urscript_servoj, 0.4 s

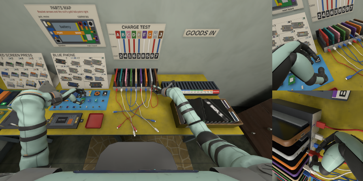R joints 23 20 -15 81 75 -57 145, 567 -122 888, 61 79 5, 10 -1 -100, 3, tips 14 27 91, 15 48 93, 6 38 52. L joints 2 26 23 130 94 -108 61, 377 285 1012, 3 -57 -82, -100 -4 0, 14, tips 14 -21 91, 14 -58 91, 6 -37 62. Torso joints 319. Base. Head 0 49. Camera 98 0 1442, 62 0 -79, 0 -100 0
servoj([0.3974, 0.3519, -0.2578, 1.4133, 1.3109, -0.9967, 2.5304]) # right
rq_move(246) # right
set_thumb([0.014, 0.027, 0.091]) # right
set_index([0.015, 0.048, 0.093]) # right
set_middle([0.006, 0.038, 0.052]) # right
servoj([0.0345, 0.4509, 0.3929, 2.2632, 1.6339, -1.8929, 1.0562]) # left
rq_move(211) # left
set_thumb([0.014, -0.021, 0.091]) # left
set_index([0.014, -0.058, 0.091]) # left
set_middle([0.006, -0.037, 0.062]) # left
set_torso([0.319])
set_base([0.000, 0.000, 0.0000])
set_head([-0.0029, 0.8501])

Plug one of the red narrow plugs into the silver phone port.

servoj([0.4315, 0.3332, -0.2582, 1.3695, 1.2676, -0.9801, 2.5587]) # right
rq_move(255) # right
set_thumb([0.015, 0.037, 0.087]) # right
set_index([0.017, 0.038, 0.087]) # right
servoj([0.0342, 0.4510, 0.3930, 2.2641, 1.6341, -1.8929, 1.0566]) # left
rq_move(209) # left
set_base([0.000, 0.000, 0.0001])
